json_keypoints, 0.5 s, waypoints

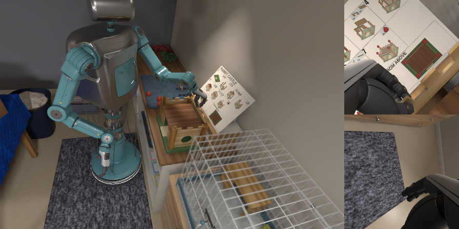R 156 -361 732, -53 -18 -83, 74 -57 -35, 96, tips 15 -12 123, 21 106 124, 4 106 125. L 579 153 1058, 4 3 -100, -83 -55 -5, 0, tips 16 -38 124, 21 -54 125, 4 -53 125. Base. Camera 678 -838 1774, -20 73 -65, 91 38 15
{"right": {"points": [219.4, -339.3, 831.4, 112.6, -327.6, 752.5, 198.6, -394.1, 711.7], "thumb": [15.1, -12.0, 123.1], "index": [21.2, 105.6, 124.3], "middle": [4.1, 106.3, 125.3]}, "left": {"points": [574.2, 149.5, 1178.0, 570.9, 147.0, 1057.6, 587.9, 158.2, 1058.6], "thumb": [15.8, -38.2, 123.9], "index": [21.0, -54.0, 124.9], "middle": [4.2, -53.4, 125.5]}, "base": [0.0, 0.0, 0.000]}

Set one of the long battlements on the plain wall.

{"right": {"thumb": [15.0, -12.0, 123.1], "middle": [4.0, 106.3, 125.3]}, "left": {"points": [573.9, 148.6, 1173.3, 570.8, 146.0, 1052.9, 587.5, 157.0, 1053.9], "thumb": [17.3, -56.5, 117.3], "index": [20.4, -43.5, 120.6], "middle": [4.6, -45.9, 121.8]}, "base": [0.3, -0.5, 0.000]}
